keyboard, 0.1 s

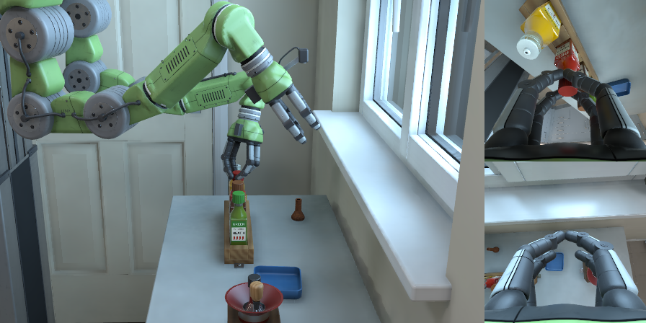R 130 322 1150, 61 79 0, 0 0 -100, 0, tips 18 -6 146, 18 7 145, -18 24 146, -18 -24 146. L -10 556 1525, -19 94 -29, 85 1 -53, 0, tips 20 3 144, 18 -8 147, -18 -7 148, -18 14 148. Base. Camera 719, 0 32 95, 100 -1 0

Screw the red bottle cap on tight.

L> thumb -2 4 1
